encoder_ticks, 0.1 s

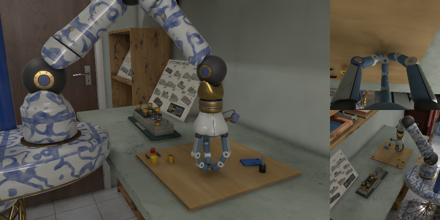R joints 5 40 -37 109 35 42 52, 432 -245 37, 1 0 -100, -39 -92 0, 16, tips 0 -15 146, 14 8 146, -14 9 146. Torso joints 588. Base. Camera 39 -784 351, 42 87 -24, 90 -44 -1
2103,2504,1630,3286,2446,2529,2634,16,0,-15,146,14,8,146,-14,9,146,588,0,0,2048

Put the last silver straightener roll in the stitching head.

2039,2462,1620,3328,2423,2523,2663,2,0,-5,142,1,1,139,-1,1,140,588,0,0,2048
